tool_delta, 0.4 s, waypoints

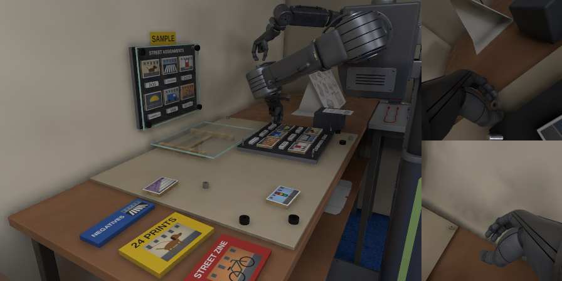R 220 101 1426, -1 100 0, -73 0 68, 24, tips 13 21 104, 20 57 105, 6 58 105, -8 34 55, -18 33 50. L 288 370 1318, 0 100 0, -47 0 -88, 23, tips 12 -21 104, 20 -57 105, 6 -57 105, -8 -34 56, -18 -33 50. Base. Camera 394, -1 32 95, 100 2 0

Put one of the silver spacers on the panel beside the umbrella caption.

R500500500500500500499t500500500i500499500r500500499l500500500 L500500499500500500485t500493500i500508500m500508500r500500500l501500499 B500500500
